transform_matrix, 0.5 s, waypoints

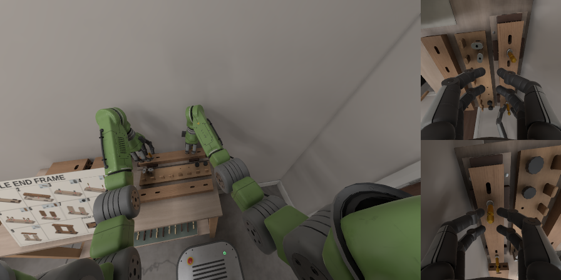R 618 17 942, 2 20 -98, -100 8 -1, 21, tips 18 -18 146, 18 19 147, -18 18 146, -18 -18 147. L 566 226 997, -2 -21 -98, 99 -13 0, 19, tips 19 18 146, 18 -18 146, -18 -18 146, -18 18 146. Base. Camera 112 -12 1584, 65 -11 -75, -17 -98 0
right matrix: -0.082 -0.996 0.023 0.618 -0.975 0.085 0.205 0.017 -0.206 -0.005 -0.978 0.942; gripper: 0.021; thumb: 0.018 -0.018 0.146; index: 0.018 0.019 0.147; middle: -0.018 0.018 0.146; ring: -0.018 -0.018 0.147
left matrix: 0.128 0.992 -0.023 0.566 0.969 -0.130 -0.208 0.226 -0.210 0.004 -0.978 0.997; gripper: 0.019; thumb: 0.019 0.018 0.146; index: 0.018 -0.018 0.146; middle: -0.018 -0.018 0.146; ring: -0.018 0.018 0.146
base: 0.000 0.000 0.000

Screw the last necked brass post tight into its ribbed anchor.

right matrix: -0.086 -0.996 0.022 0.619 -0.975 0.088 0.203 0.017 -0.205 -0.004 -0.979 0.942; gripper: 0.000; thumb: 0.018 -0.009 0.146; index: 0.018 0.011 0.147; middle: -0.018 0.011 0.146; ring: -0.018 -0.011 0.147
left matrix: 0.128 0.992 -0.023 0.567 0.969 -0.130 -0.209 0.227 -0.210 0.004 -0.978 0.996
